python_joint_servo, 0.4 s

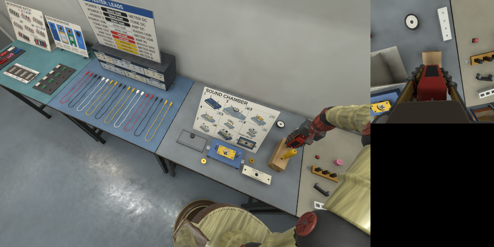R joints 3 29 32 78 0 40 -5, 659 -35 142, 0 0 -100, 4 -100 0, 42. Torso joints 314. Base. Camera 31 231 987, 38 29 -88, 61 -79 0
arm.servo_j([0.055, 0.507, 0.564, 1.368, -0.004, 0.699, -0.087])
arm.gripper.move(0.042)
torso.move(0.314)
base.move(0.000, 0.000, 0.000)

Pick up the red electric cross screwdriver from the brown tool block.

arm.servo_j([0.054, 0.502, 0.562, 1.370, -0.009, 0.703, -0.083])
arm.gripper.move(0.032)
